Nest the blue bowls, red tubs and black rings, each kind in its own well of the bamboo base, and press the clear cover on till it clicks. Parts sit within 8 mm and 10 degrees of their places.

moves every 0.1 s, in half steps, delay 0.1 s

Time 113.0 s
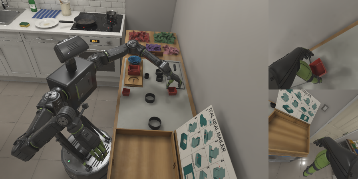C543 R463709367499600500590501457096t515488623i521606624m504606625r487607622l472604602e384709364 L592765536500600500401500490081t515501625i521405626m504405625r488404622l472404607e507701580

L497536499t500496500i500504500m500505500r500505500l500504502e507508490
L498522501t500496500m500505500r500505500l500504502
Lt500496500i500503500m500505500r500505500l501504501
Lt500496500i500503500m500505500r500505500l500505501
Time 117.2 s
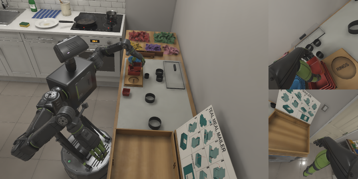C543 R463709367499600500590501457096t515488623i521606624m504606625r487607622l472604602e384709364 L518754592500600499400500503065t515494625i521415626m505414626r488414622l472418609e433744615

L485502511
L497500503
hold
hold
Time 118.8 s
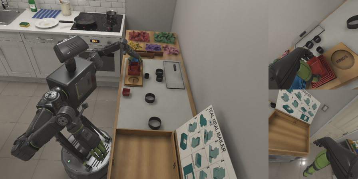C543 R463709367499600500590501457096t515488623i521606624m504606625r487607622l472604602e384709364 L514756596500600500400500503065t516494624i521415625m505414626r488414622l472418609e427746613

L500534500e484516489
L500524500502500499500e492514491
L501512497
hold
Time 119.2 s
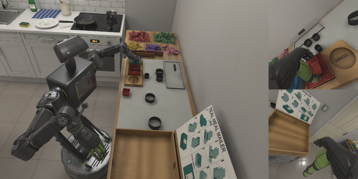C543 R463709367499600500590501457096t515488623i521606624m504606625r487607622l472604602e384709364 L514763596501600500400501502065t516494624i521415625m505414626r488414622l472418609e424749611

hold
L500498500
hold
L500500500t500493500i500504500m500502500r500501500
Lt501500500i500501500m500501500r500501500
L500500500t500502500i500498500m500498500r500498500l500498500
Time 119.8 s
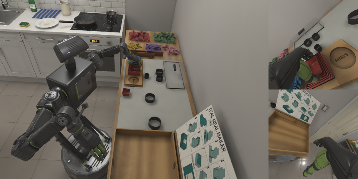C543 R463709367499600500590501457096t515488623i521606624m504606625r487607622l472604602e384709364 L514764596501600501400501502065t516495624i521414625m505414626r488414622l472418609e423749611

L500498500t500504500i500495500m500495500r500495500l500495500
L500492496500502500500t499508500i500489500m500490500r500490500l500486497
L497480488500508500500t499506500i500492500
L494476476500518500500t499503500m500496500
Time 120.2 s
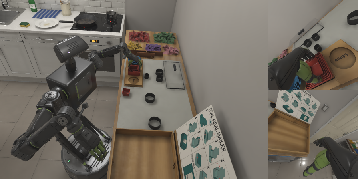C543 R463709367499600500590501457096t515488623i521606624m504606625r487607622l472604602e384709364 L514763595501600501400501503080t516501624i521406625m504407626r488407622l472408608e424749611

L489480461500530500500t500499500e508498503
L488488453501536502500e510500502
L486494449501538502500e510498502
L486496449500538500500e507500501
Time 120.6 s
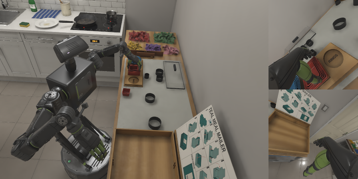C543 R463708367499600500590501457096t515488623i521606624m504606625r487607622l472604602e384709364 L512759587501600501403501525082t515502624i521404625m504405626r488404622l472404607e425748612

L486496449498538501500e511498504
L488498448498538501500e513496505
L487500447500540500500e515496504
L486500449500540500500e517496504
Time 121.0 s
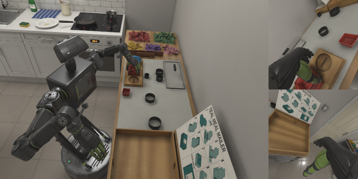C543 R463709367499600500590501457096t515488623i521606624m504606625r487607622l472604602e384709364 L509759576501600500414501552082t515502624i521404625m504405626r488404622l472404607e427748612

L486500449501538502500e522494506
L486500449500538500500e524494505
L486502449498538501500e524494505
L486504449498538501500e527490506
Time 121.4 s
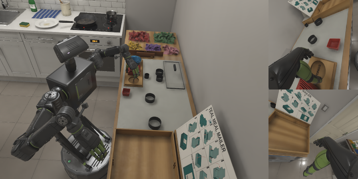C543 R463709367499600500590501457096t515488623i521606624m504606625r487607622l472604602e384709364 L505759565501600500433500574082t515502624i521404625m504405626r488404622l472404607e432746613

L486504449500538500500e531488506
L486506449500538500500e533490505
L488506448500538500500
L486508449500538500500
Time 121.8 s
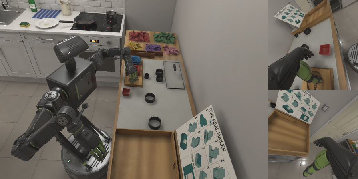C543 R463709367499600500590501457096t515488623i521606624m504606625r487607622l472604602e384709364 L502761554500600500457500590082t515502624i521404625m504405626r488404622l472404607e438744615

L486508449500538500500
L486508449500538500500e547480503
L486510449500538500500
L487510451498538501500
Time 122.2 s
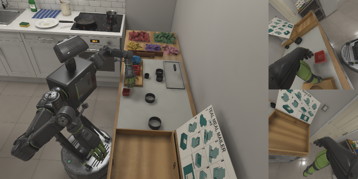C543 R463709367499600500590501457096t515488623i521606624m504606625r487607622l472604602e384709364 L500763542500600501485499599082t515502624i521404625m504405626r488404622l472404607e448739616

L486510454498536501500e552448503
L489508461500530500500e547446503
L492506473500520500500e535460500
L495502485497510499500e515480500
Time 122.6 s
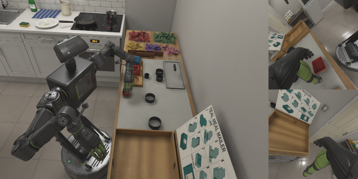C543 R463709367499600500590501457096t515488623i521606624m504606625r487607622l472604602e384709364 L497765533500600501510499600082t515502624i521404625m504405626r488404622l472404607e459729617

hold
L498500501500502500500
hold
hold
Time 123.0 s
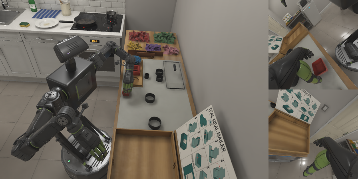C543 R463709367499600500590501457096t515488623i521606624m504606625r487607622l472604602e384709364 L497766532500600500513500599082t515502624i521404625m504405626r488404622l472404607e462726617

L499510503t500494500i500506500m500504499r500505500l500501501
L500522504e495490502
L500532504i500506500m500505500r500505500l500502501
L499534503t500495500i500506500m500505500r500505500l500505502
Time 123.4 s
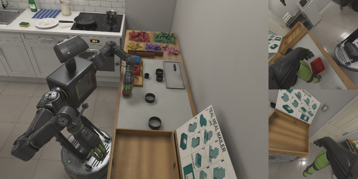C543 R463709367499600500590501457096t515488623i521606624m504606625r487607622l472604602e384709364 L497769532500600500513500599073t515497624i521410625m504408625r488408622l472406607e461725617

L498526501t500495500i500506500m500505500r500505500l500505502e500492500
L500516500t500495500i500506500m500505500r500505500e503486501
L500508500t500495500i500506500m499505500r500505500l500505500
Lt500495500i500505500m499505500r500505500
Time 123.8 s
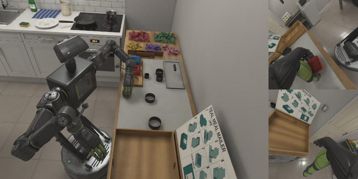C543 R463709367499600500590501457096t515488623i521606624m504606625r487607622l472604602e384709364 L497774533500600500513500599061t515492624i521417625m504414625r488414622l472411609e461723617

Lt500495500i500505500m500505500r500505500l500503500
Lt500501500i501500500m500505500r500505500l500505500
Li500499500m500505500r500501500
Lt500495500i500502500m500499500l500506500
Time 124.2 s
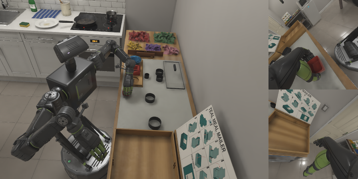C543 R463709367499600500590501457096t515488623i521606624m504606625r487607622l472604602e384709364 L497775532500600500513500599057t516491624i521419625m504420625r488419622l472418609e461723617

Lt500487500i500505500m500499500r500501500
Lt500483499i500507500m500501500
Lt500486499
Li500509499m500505499l500501500
L501496502
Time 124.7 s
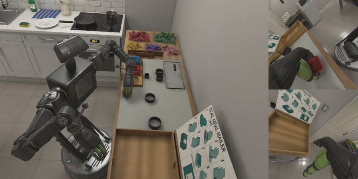C543 R463709367499600500590501457096t515488623i521606624m504606625r487607622l472604602e384709364 L497774532500600500513500599054t516488625i521419626m504418626r488418622l472422609e461723617

L499482503
L500466504500498500500
L503458516500490500500
L506458528500480500500
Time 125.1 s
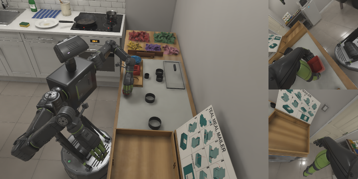C543 R463709367499600500590501457096t515488623i521606624m504606625r487607622l472604602e384709364 L497770533500600500512500599054t516489625i521420625m504419625r488419622l472423609e460723617

L509466540500472500500
L512476547500466500500
L514482553500462500500e442532502
L513482553500462500500e446530497
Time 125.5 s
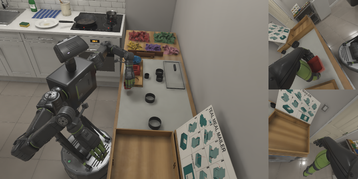C543 R463709367499600500590501457096t515488623i521606624m504606625r487607622l472604602e384709364 L499763542500600500489500599054t516489625i521420625m504419625r488419622l472423609e450728619

L512482552500464500500e451524498
L514484551500464500500e455516498
L514486551500462500500e459512496
L514486551501462502500e463512496
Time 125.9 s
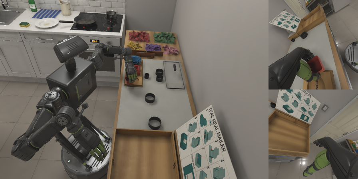C543 R463709367499600500590501457096t515488623i521606624m504606625r487607622l472604602e384709364 L502760553500600499462501593054t516489625i521420625m504419625r488419622l472423609e439733618

L514486553500464500500e467510495
L516486552500464500500e470508496
L514486551500462500500e473506494
L514486551502462499500e476504495
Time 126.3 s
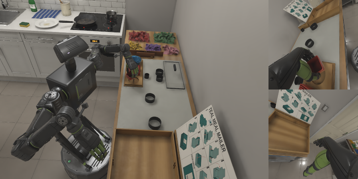C543 R463709367499600500590501457096t515488623i521606624m504606625r487607622l472604602e384709364 L505757565500600499438501578054t516489625i521420625m504419625r488419622l472423609e431736617

L514486551502464499500
L514488551500464500500
L514492551500464500500
L514494551500464500500t499486498i499508499e488498497
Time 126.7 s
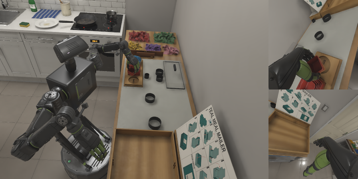C543 R463709367499600500590501457096t515488623i521606624m504606625r487607622l472604602e384709364 L508755576500600500419501558054t516489625i521420625m504419625r488419622l472423609e426736617

L515496550500462500500e492500497
L515498550500462500500e490502498
L514498551500464500500e490498498
L514498551500464500500e493496499
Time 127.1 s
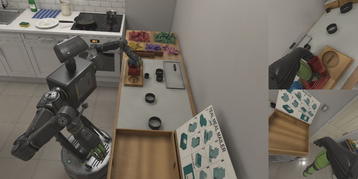C543 R463709367499600500590501457096t515488623i521606624m504606625r487607622l472604602e384709364 L511754587500600500406500533054t515489624i521420625m504419625r488419622l472423609e423736616

L515500548500464500500e496496500
L513500545500468500500e498496501
L509500531502476499500e498496501
L506500519502486499500e498498501
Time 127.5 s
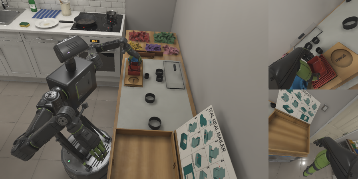C543 R463709367499600500590501457096t515488623i521606624m504606625r487607622l472604602e384709364 L514754597500600499400500509054t515489624i521420625m504419625r488419622l472423609e422735616

L503500507501494502500e503500501
L501498502e503500501
L502498499500500500500
hold
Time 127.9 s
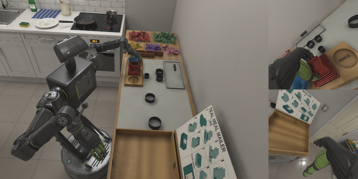C543 R463709367499600500590501457096t515488623i521606624m504606625r487607622l472604602e384708364 L514754599500600500400500504054t515489624i521420625m504419625r488419622l472423609e422735616

L499500498
L496510500502496499500
L494522501502494499500
L496532500
L498538501500498500500
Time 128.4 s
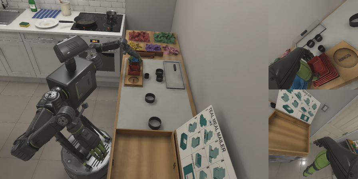C543 R463709367499600500590501457096t515488623i521606624m504606625r487607622l472604602e384709364 L514757599500600501400500502054t515489624i521420625m504419625r488419622l472423609e421736616

L500530500
L502518499
hold
L500502500
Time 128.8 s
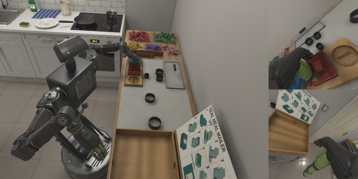C543 R463709367499600500590501457096t515488623i521606624m504606625r487607622l472604602e384709364 L514763599501600501400501501054t515489624i521420625m504419625r488419622l472423609e418737615

hold
hold
Lt500490500i500506500m501503500
L499500498t500497500i500502500m500501500r500501500
Lt500501500i500499500m500499500r500499500l500499500
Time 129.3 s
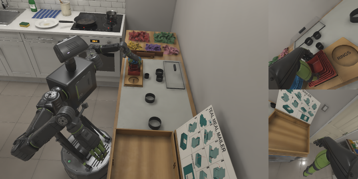C543 R463709367499600500590501457096t515488623i521606624m504606625r487607622l472604602e384709364 L513764599501600501400500501054t515489624i521420625m504419625r488419622l472423609e418737615

L502496499t500503500i500497500m500497500r500496500l500496500
L507486497500506500500t500504500i500495500m500495500r500494500l500494500e514502502
L515478494500514500500t500506500i500492500m500493500r500494500l500489499
L526480489500524500500t500503500i500495500m500495500l500491499
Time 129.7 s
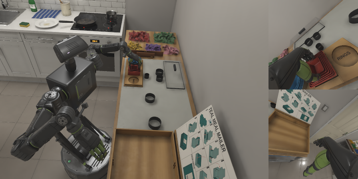C543 R463709367499600500590501457096t515488623i521606624m504606625r487607622l472604602e384709364 L514762599501600500400501504062t515493624i521416625m504415625r488414622l472418609e419737615

L535488485501532502500
L540494482501538502500
L540498482500538500500e550494509
L540500482499538498500e551496506
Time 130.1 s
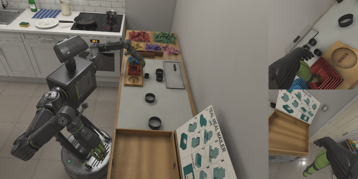C543 R463709367499600500590501457096t515488623i521606624m504606625r487607622l472604602e384709364 L522760596500600501404499529068t515495624i521412625m504412625r488412622l472410608e428734617

L540500482500538500500e551494506
L540500482500538500500
L538500481500538500500
L538504483500538500500
